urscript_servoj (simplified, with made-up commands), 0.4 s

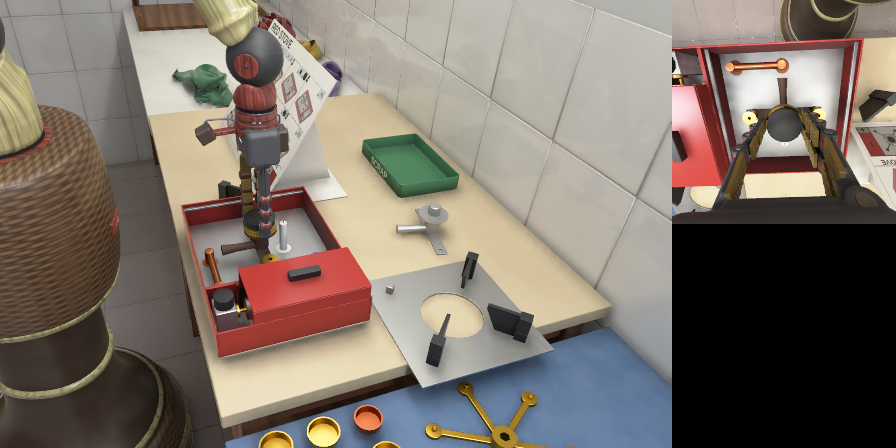R joints 19 11 35 103 0 31 -31, 485 -155 92, 0 0 -100, -22 98 0, 55. Torso joints 250. Base. Camera 473 -925 632, 15 80 -58, 99 -15 5
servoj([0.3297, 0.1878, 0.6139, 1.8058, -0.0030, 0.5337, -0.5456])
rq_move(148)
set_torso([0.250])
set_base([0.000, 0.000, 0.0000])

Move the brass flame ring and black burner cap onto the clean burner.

servoj([0.3293, 0.1810, 0.6096, 1.8085, -0.0029, 0.5433, -0.5452])
rq_move(159)
